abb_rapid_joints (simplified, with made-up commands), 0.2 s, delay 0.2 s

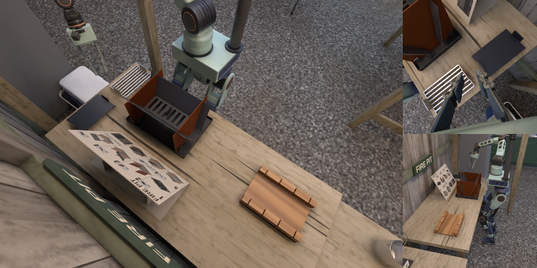R joints 99 63 70 99 -38 64 -88, 381 -311 173, 18 38 -91, 92 -40 2, 33. Torso joints 377. Base. Camera 669 452 906, -38 -22 -90, -60 80 6
MoveAbsJ [99.0,63.4,70.1,98.6,-38.2,64.1,-87.6], v10, fine, tool0;
g_MoveTo 33.0;
Set_torso [377.2];
Set_base [0.0,0.0,0.0];

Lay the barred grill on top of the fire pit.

MoveAbsJ [94.7,75.4,71.3,90.8,-48.0,75.4,-101.9], v300, fine, tool0;
Set_torso [378.2];
Set_base [-0.1,0.1,0.0];
